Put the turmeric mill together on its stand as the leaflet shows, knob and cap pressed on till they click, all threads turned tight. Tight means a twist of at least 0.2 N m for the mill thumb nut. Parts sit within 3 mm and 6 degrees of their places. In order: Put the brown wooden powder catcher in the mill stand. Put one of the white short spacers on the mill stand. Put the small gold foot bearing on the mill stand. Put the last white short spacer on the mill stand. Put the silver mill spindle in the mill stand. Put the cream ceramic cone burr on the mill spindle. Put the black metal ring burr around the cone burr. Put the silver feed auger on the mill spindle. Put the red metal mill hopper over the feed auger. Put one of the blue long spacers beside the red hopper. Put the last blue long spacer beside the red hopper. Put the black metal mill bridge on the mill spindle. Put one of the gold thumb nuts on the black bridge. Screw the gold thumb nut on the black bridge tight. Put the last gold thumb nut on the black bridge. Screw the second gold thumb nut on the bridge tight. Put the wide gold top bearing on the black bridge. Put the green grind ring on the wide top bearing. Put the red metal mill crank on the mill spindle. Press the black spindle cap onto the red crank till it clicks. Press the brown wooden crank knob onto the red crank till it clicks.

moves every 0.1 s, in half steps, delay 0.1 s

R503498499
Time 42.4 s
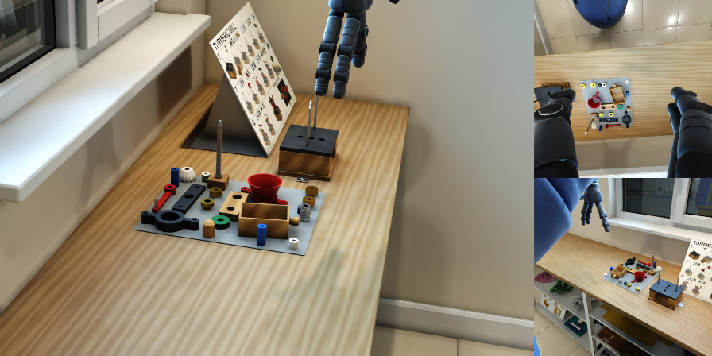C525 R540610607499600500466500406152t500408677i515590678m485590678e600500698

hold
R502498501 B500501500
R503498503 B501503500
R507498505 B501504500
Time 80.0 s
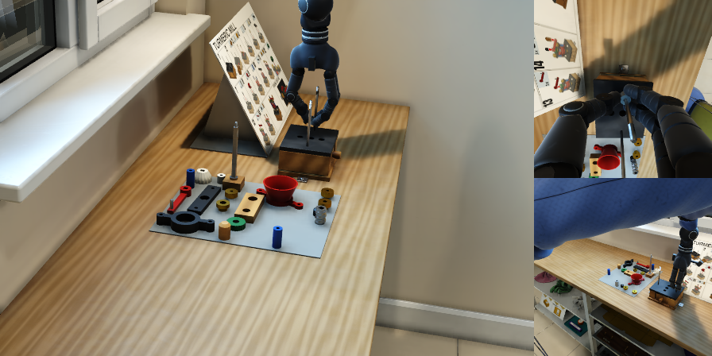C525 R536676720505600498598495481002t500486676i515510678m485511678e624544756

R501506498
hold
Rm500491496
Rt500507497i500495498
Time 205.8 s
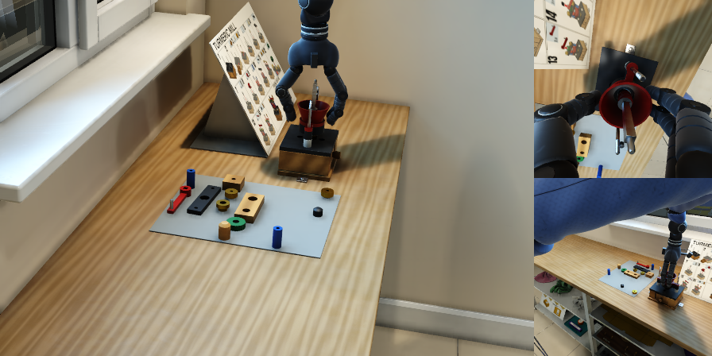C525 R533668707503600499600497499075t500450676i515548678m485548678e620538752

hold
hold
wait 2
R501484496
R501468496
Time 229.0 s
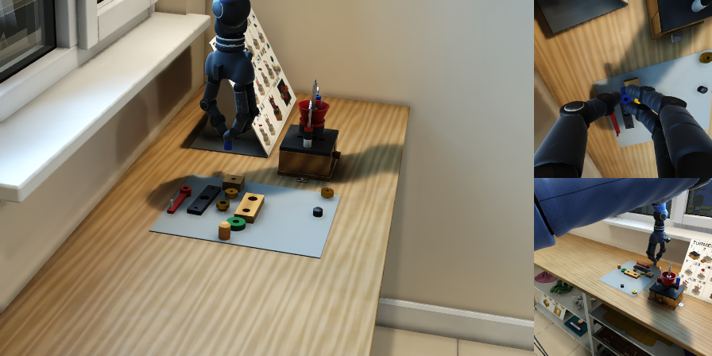C525 R491665679500600499585500448004t500487676i515514678m485512678e586544722

R581446530499500496500
R580444532
R580444532499500496500
R580444532498500495500e564450541
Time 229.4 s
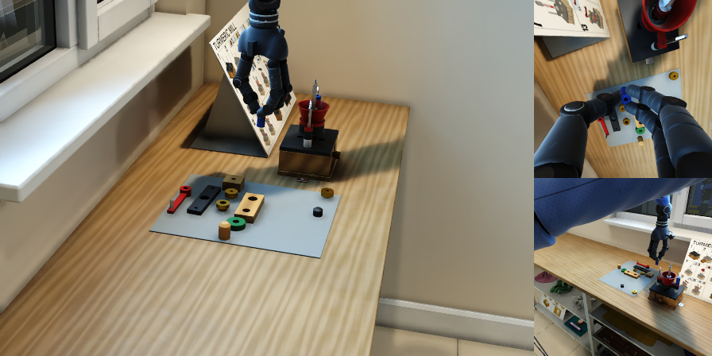C525 R508654686501600499585499448004t500487676i515514678m485512678e600536735

R580444532e564436530
R579444529e565450533
R573450527499500496500e562470534
R564460524
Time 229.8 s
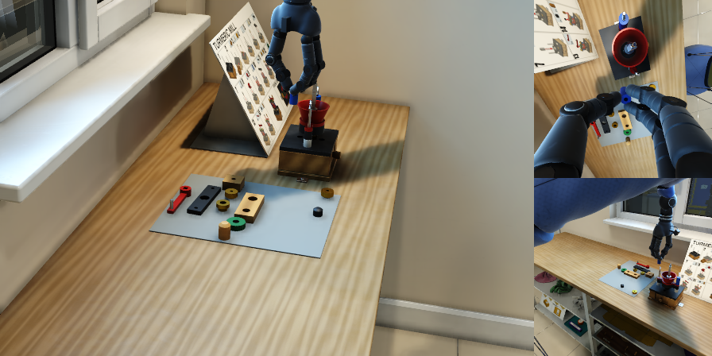C525 R525643693502600498586497448004t500487676i515514678m485512678e615525743

R543480517
R523500508
hold
hold
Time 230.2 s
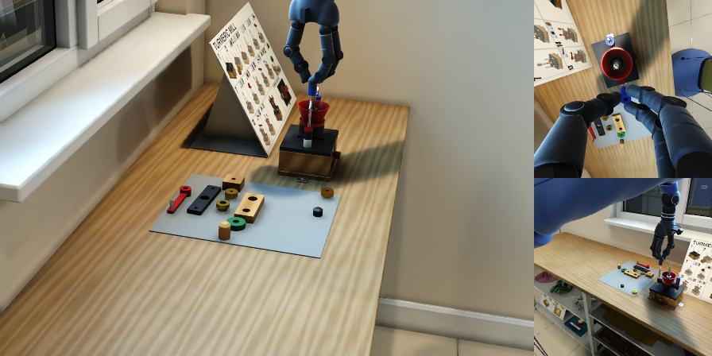C525 R531641695503600498586496448004t500487676i515514678m485512678e620524746

hold
hold
hold
hold
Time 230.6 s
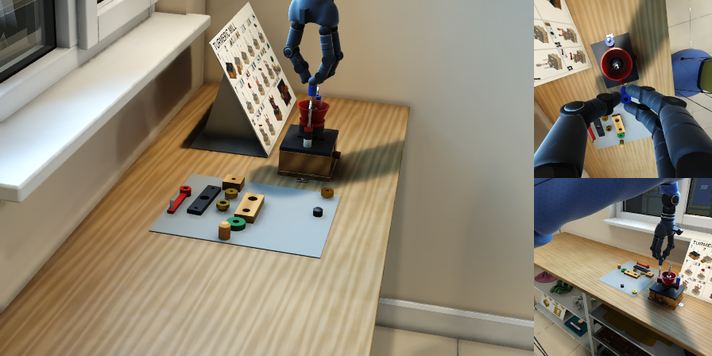C525 R531641696504600498585496448004t500487676i515514678m485512678e620524746

hold
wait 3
R501506498
R501512498499500502500
R501514498
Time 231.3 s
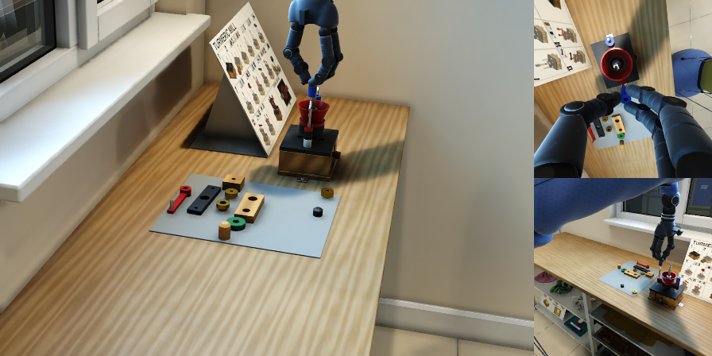C525 R531643696503600498585496448004t500487676i515514678m485512678e620525747

R503512499
R503512499
R501510496
hold
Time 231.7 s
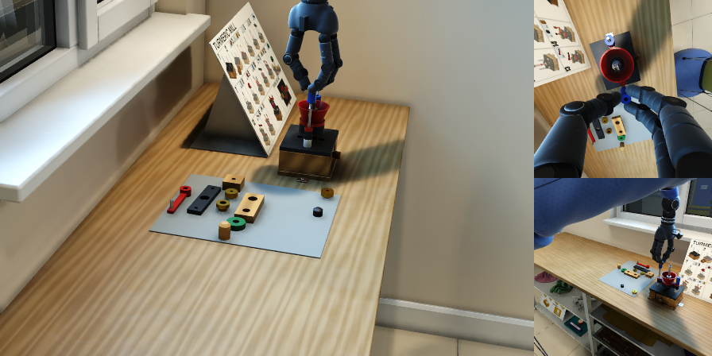C525 R531646696503600498585496448004t500487676i515514678m485512678e619527747

hold
R501496498
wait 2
R501506498
R501514498
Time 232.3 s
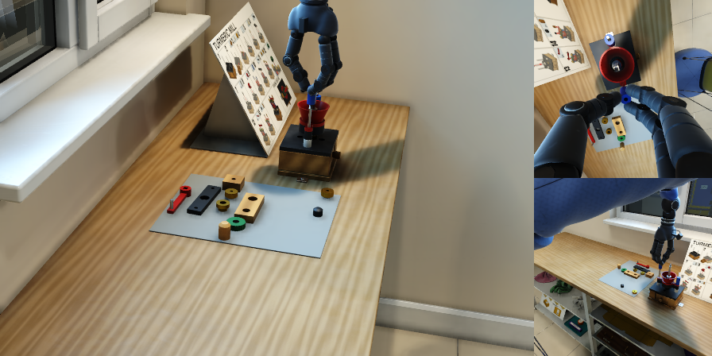C525 R531646696503600498586496448004t500487676i515514678m485512678e619528747

R503518499
R503516497
R503508497
hold
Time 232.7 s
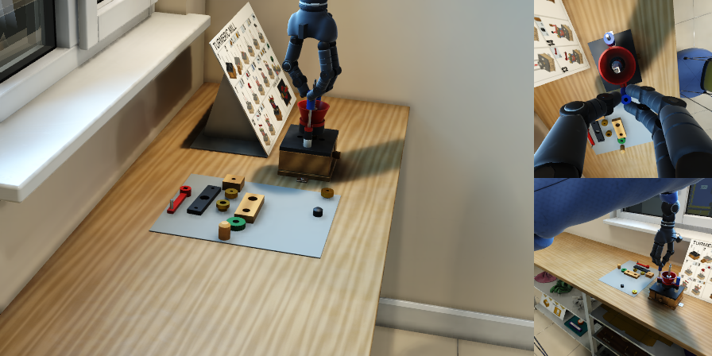C525 R531650696503600498586496448004t500487676i515513678m485512678e619530748

hold
hold
R501506496
R501514498e497510503
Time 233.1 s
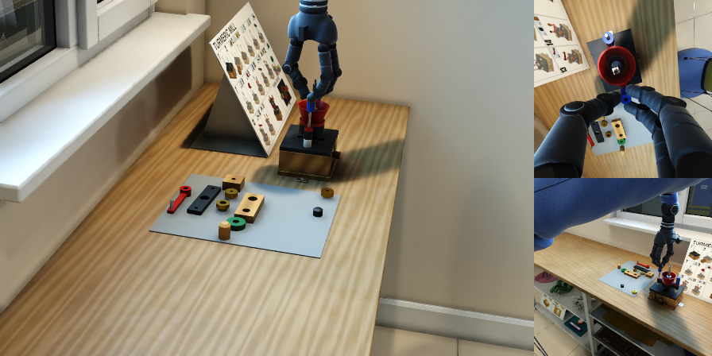C525 R531651696503600498586496448004t500487676i515514678m485512678e618530748

R501522498e495512502
R501524498e493516502
R501522498e493518502
R501516498e497514503
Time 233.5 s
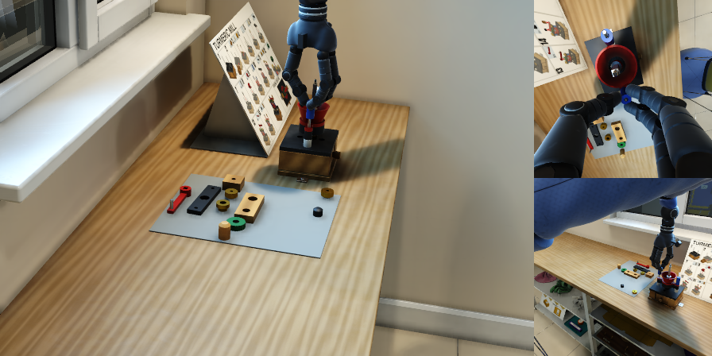C525 R531656696503600497585496448004t500487676i515514678m485512678e617533748

hold
hold
hold
Rt500505498i500496498m500495497
Rt500502499i500499499m500498499
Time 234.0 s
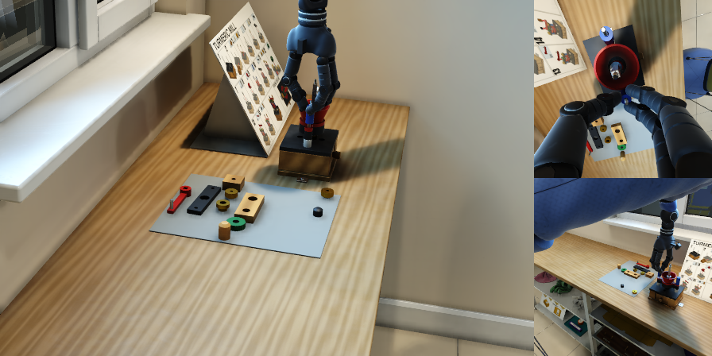C525 R531658696503600498585496448004t500487676i515513678m485512678e617533748

Rt500499500i500501500m500501500
Rt500498500i500502500m500502500
Rt500497500i500504500m500503500
Rt500496500i500505500m500504500
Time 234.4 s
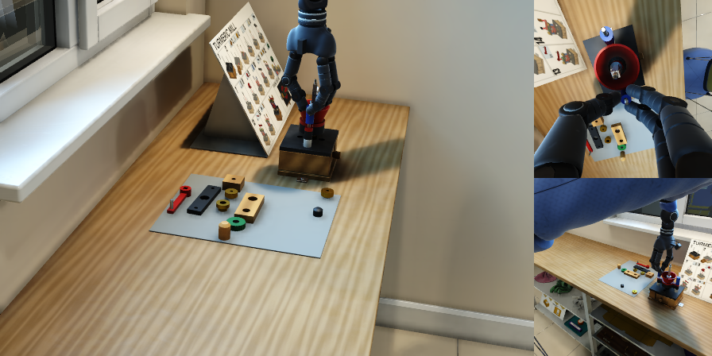C525 R531658696503600497585496448007t500485677i515515677m485514678e617533748

Rt500493500i500508501m500508500
R501498496i500506501
Ri500502501m500504500
Rt500499500i500499500m500501500
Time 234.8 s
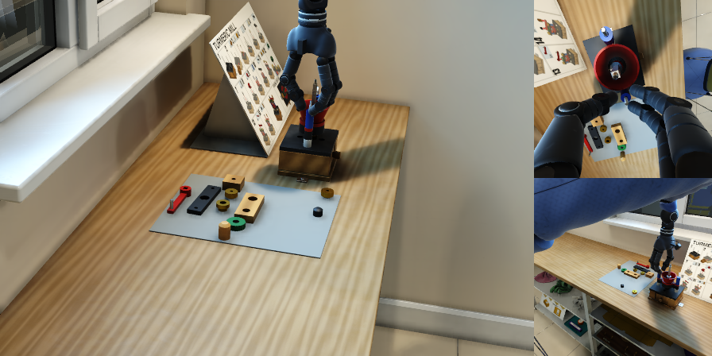C525 R531658696503600498585496448021t500478677i515522678m485521678e617533748

Rm500499500
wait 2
R501484498
R499470496500502500500t500496500i500504500m500504500
R491468484500508500500t500493500i500506500m500506500
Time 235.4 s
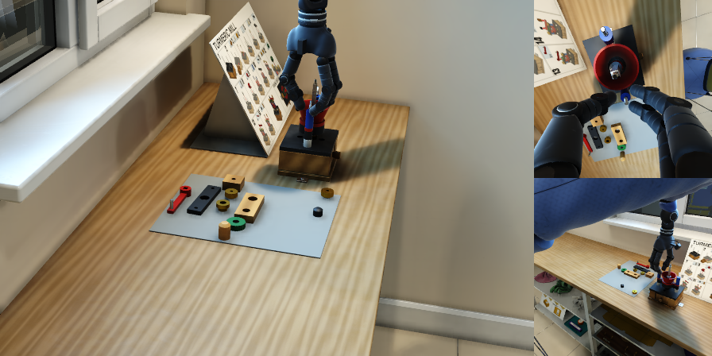C525 R531656696503600497585496448020t500478677i515521678m485521678e617532748

R480476472500516500500t500494500i500506500
R464496456500526500500
R454516442502534501500e444520466
R452526437502538501500e439526462
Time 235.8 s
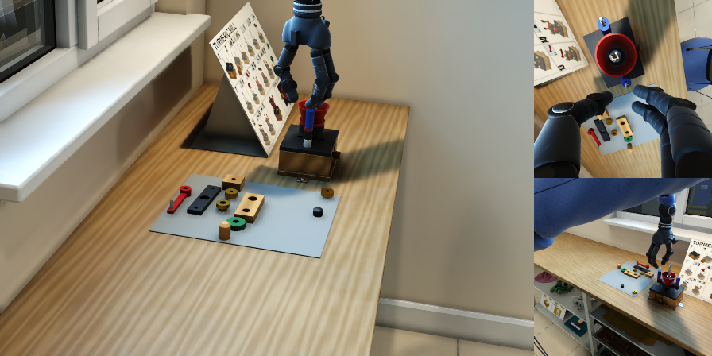C525 R525654689503600497577496436033t500472677i515527678m485527678e610533742

R451526439501538503500e443528463
R453526439501536503500
R453524439501536503500
R453526439501538503500
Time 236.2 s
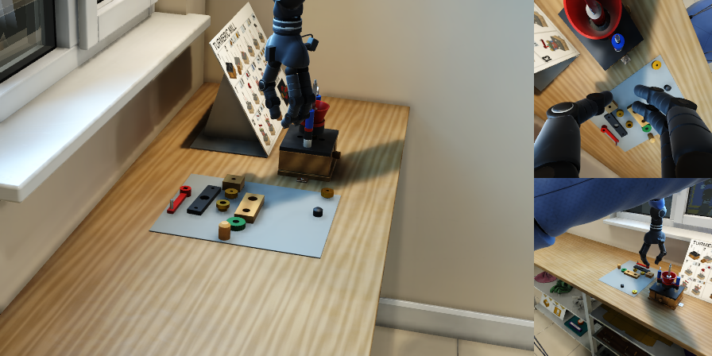C525 R514660676501600497556497417033t500471677i515527678m485527678e597539734

R451526439501538503500
R451524439502536501500
R453526439502536501500e448532448
R451526439501538503500e451530447
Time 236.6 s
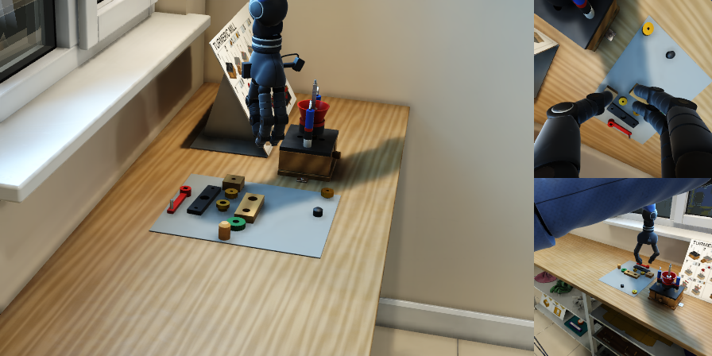C525 R503666663501600498530498405033t500471677i515527678m485527678e585546723

R451524439501538503500
R453524439501536503500
R456530443504534501500
R463538453504530501500
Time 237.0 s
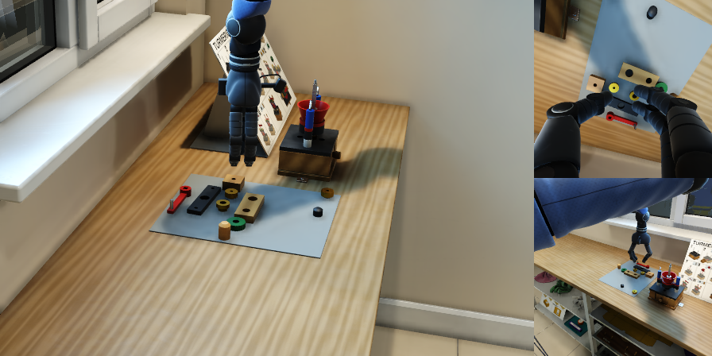C525 R493672651500600499503499400033t500471677i515527678m485527678e575553710

R474546464501522503500
R486542480
R496532492499502502500
R501514498
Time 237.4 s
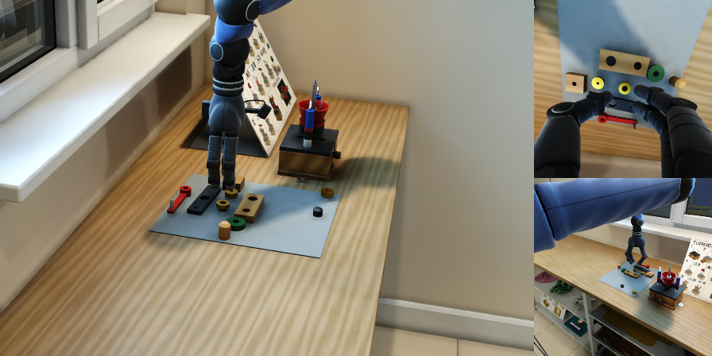C525 R487682645499600500489500401033t500471677i515527678m485527678e571560705

hold
hold
R501498496
hold
hold
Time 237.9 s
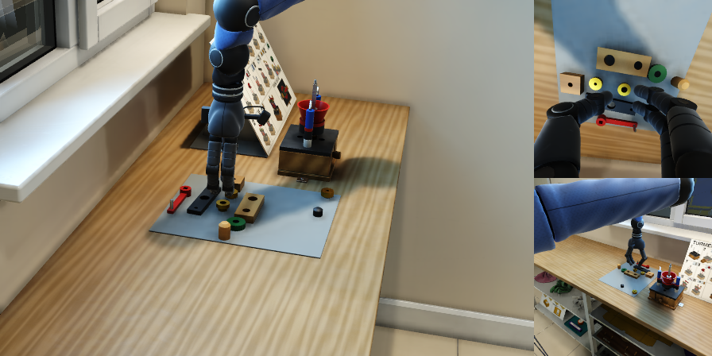C525 R487683644499600499490499401033t500471677i515527678m485527678e571561705

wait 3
R501508498
R501522498503502499500
R503534499e490522486
R501536498e493524491
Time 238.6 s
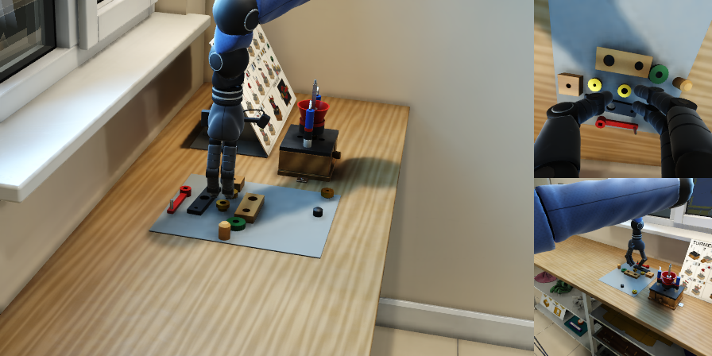C525 R487687644500600500489500401033t500471677i515527678m485527678e570564704

R501532498e496522494
R503526499
R503512499
hold
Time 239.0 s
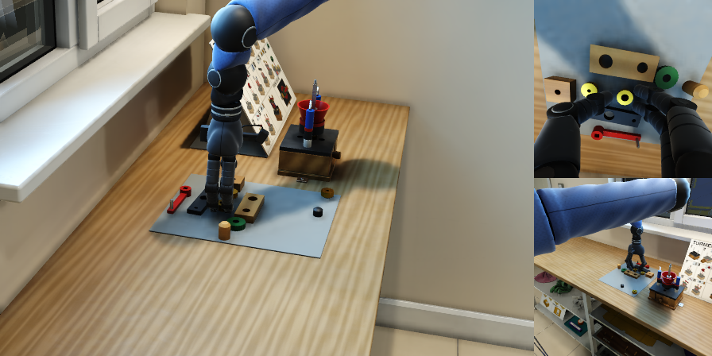C525 R488694645500600500489500401033t500471677i515527678m485527678e569567703

hold
Rt500509500i500491500m500491500
Rt500512500i500488500m500488500
Rt500501500i500499500m500498500
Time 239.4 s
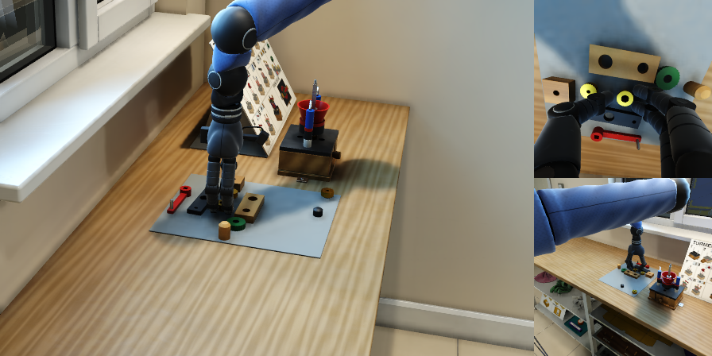C525 R487694645500600500489500401021t500478677i515521678m485521679e569567703

Rt500505498i500495498m500495498
Rt500509496i500494497m500493497
Rt500513496i500490497m500490497
Rm500491497
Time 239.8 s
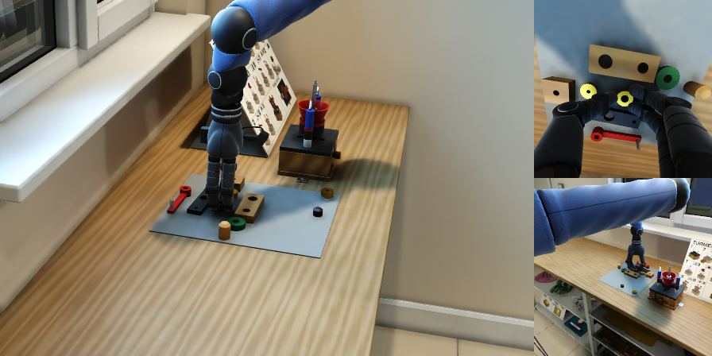C525 R487694645500600500489500401015t500481676i515518677m485519678e569567703

hold
Rm500491497
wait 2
R500490494
R496484488
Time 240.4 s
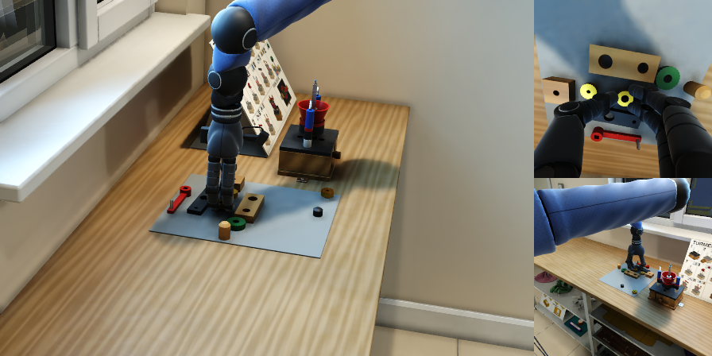C525 R487693645500600500489500401015t500481676i515518677m485518678e569566703

R486484468
R473492448500498500500
R467496431
R464496426
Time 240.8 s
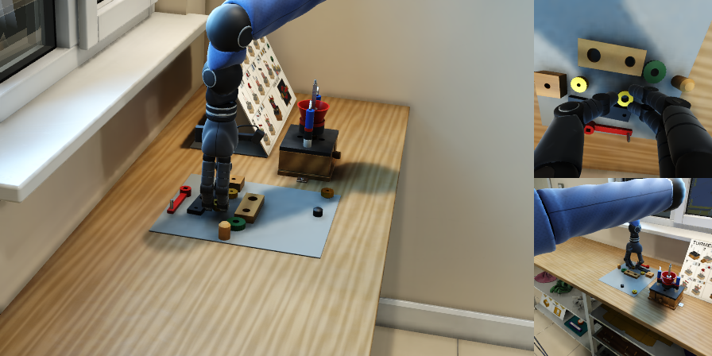C525 R483691637500600500490500401015t500481676i515518677m485518678e565567694

R469496436
R476500452499500502500e480508449
R488506475
R497510490
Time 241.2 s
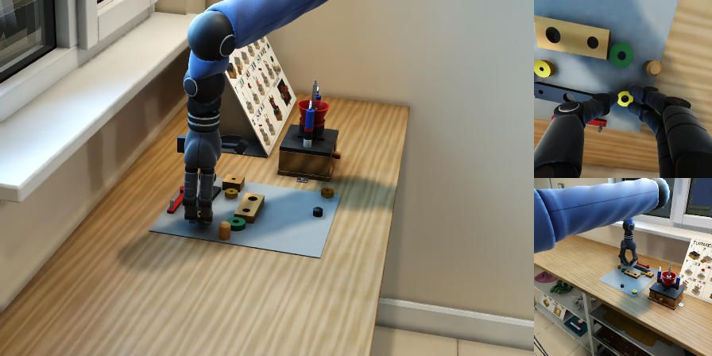C525 R477692625500600500490500401015t500481676i515518677m485518678e561568684

R503510499
hold
hold
hold
